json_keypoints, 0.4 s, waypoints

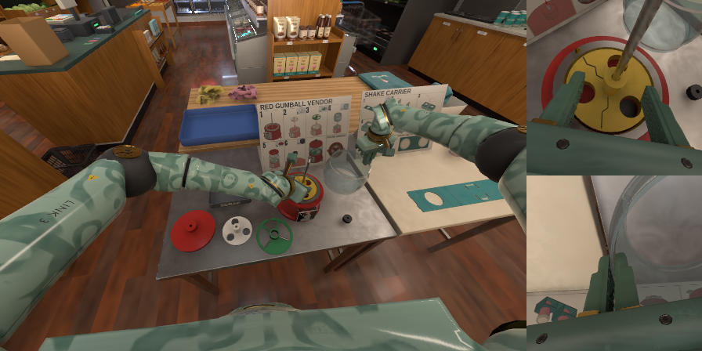R 575 -450 141, 2 -17 -99, -11 98 -17, 4. L 484 -164 142, 51 -57 -65, -74 -67 1, 60. Base. Camera 128 -7 634, 64 -5 -77, -8 -100 0
{"right": {"points": [573.0, -429.7, 258.7, 576.2, -461.9, 142.6, 573.6, -438.6, 138.5]}, "left": {"points": [423.8, -95.5, 219.4, 454.8, -190.9, 142.4, 514.0, -137.7, 141.4]}, "base": [0.0, 0.0, 0.000]}

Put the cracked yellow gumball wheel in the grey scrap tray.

{"right": {"points": [572.8, -429.9, 259.7, 575.7, -459.7, 143.1, 573.5, -440.1, 139.7]}, "left": {"points": [439.4, -112.2, 197.9, 470.7, -207.7, 121.1, 529.8, -154.3, 120.2]}, "base": [0.1, -0.1, 0.000]}
